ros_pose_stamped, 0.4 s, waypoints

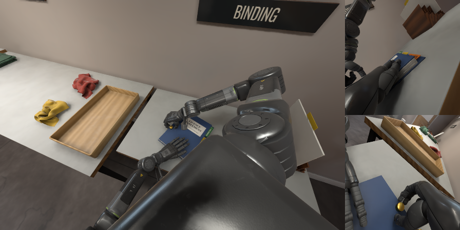R 341 -300 816, 0 0 -100, 83 56 0, 29, tips 15 25 124, 24 69 125, 6 69 125, -10 41 65, -21 38 58. L 209 -227 742, -3 -45 -89, 7 89 -45, 28, tips 50 -105 74, 27 -143 97, 4 -154 102, -18 -145 97, -40 -123 85. Base. Head -41 53. Camera 45 -49 1456, 45 -39 -80, -65 -76 0
right_pose: {position: {x: 0.3413, y: -0.2999, z: 0.8156}, orientation: {x: 0.469, y: 0.883, z: -0.001, w: 0.001}}
right_gripper: {position: 0.0291}
right_thumb: {thumb_x: 0.0149, thumb_y: 0.0249, thumb_z: 0.1244}
right_index: {index_x: 0.0235, index_y: 0.0689, index_z: 0.1249}
right_middle: {middle_x: 0.0058, middle_y: 0.0690, middle_z: 0.1251}
right_ring: {ring_x: -0.0097, ring_y: 0.0407, ring_z: 0.0649}
right_little: {little_x: -0.0210, little_y: 0.0380, little_z: 0.0578}
left_pose: {position: {x: 0.2085, y: -0.2268, z: 0.7416}, orientation: {x: -0.039, y: -0.972, z: 0.233, w: 0.005}}
left_gripper: {position: 0.0284}
left_thumb: {thumb_x: 0.0505, thumb_y: -0.1051, thumb_z: 0.0739}
left_index: {index_x: 0.0268, index_y: -0.1434, index_z: 0.0967}
left_middle: {middle_x: 0.0044, middle_y: -0.1536, middle_z: 0.1021}
left_ring: {ring_x: -0.0177, ring_y: -0.1449, ring_z: 0.0972}
left_little: {little_x: -0.0399, little_y: -0.1230, little_z: 0.0851}
base: {forward: 0.0000, left: 0.0000, turn_left: 0.000}
head: {pan: -0.714, tilt: 0.923}

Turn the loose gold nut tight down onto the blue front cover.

right_pose: {position: {x: 0.3418, y: -0.3013, z: 0.8234}, orientation: {x: 0.469, y: 0.883, z: -0.001, w: 0.000}}
right_gripper: {position: 0.0317}
right_thumb: {thumb_x: 0.0150, thumb_y: 0.0230, thumb_z: 0.1245}
right_index: {index_x: 0.0234, index_y: 0.0691, index_z: 0.1249}
right_middle: {middle_x: 0.0068, middle_y: 0.0700, middle_z: 0.1251}
right_ring: {ring_x: -0.0098, ring_y: 0.0407, ring_z: 0.0655}
right_little: {little_x: -0.0210, little_y: 0.0390, little_z: 0.0589}
left_pose: {position: {x: 0.2071, y: -0.2186, z: 0.7181}, orientation: {x: -0.043, y: -0.981, z: 0.190, w: 0.007}}
left_gripper: {position: 0.0135}
left_thumb: {thumb_x: 0.0509, thumb_y: -0.1041, thumb_z: 0.0758}
left_index: {index_x: 0.0266, index_y: -0.1313, index_z: 0.1086}
left_middle: {middle_x: 0.0044, middle_y: -0.1376, middle_z: 0.1166}
left_ring: {ring_x: -0.0172, ring_y: -0.1394, ring_z: 0.1029}
left_little: {little_x: -0.0402, little_y: -0.1229, little_z: 0.0850}
head: {pan: -0.711, tilt: 0.923}
